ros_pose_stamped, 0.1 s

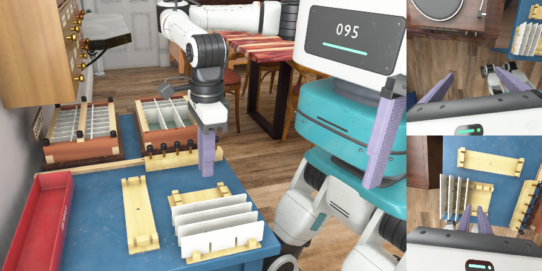R 379 -116 864, 0 -1 -100, -23 -97 1, 18. L 330 290 1029, 0 0 -100, 0 -100 0, 128. Base. Camera 676 406 1263, -43 -77 -47, -87 49 0
right_pose: {position: {x: 0.3786, y: -0.1165, z: 0.8643}, orientation: {x: 0.994, y: -0.114, z: -0.002, w: 0.004}}
right_gripper: {position: 0.0182}
left_pose: {position: {x: 0.3301, y: 0.2900, z: 1.0289}, orientation: {x: -1.000, y: 0.000, z: 0.000, w: 0.001}}
left_gripper: {position: 0.1280}
base: {forward: 0.0000, left: 0.0000, turn_left: 0.000}

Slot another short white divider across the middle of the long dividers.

right_pose: {position: {x: 0.3852, y: -0.0891, z: 0.8441}, orientation: {x: 0.994, y: -0.113, z: 0.000, w: 0.001}}
left_pose: {position: {x: 0.3302, y: 0.2899, z: 1.0292}, orientation: {x: -1.000, y: 0.000, z: 0.000, w: 0.000}}
base: {forward: -0.0001, left: 0.0000, turn_left: 0.000}
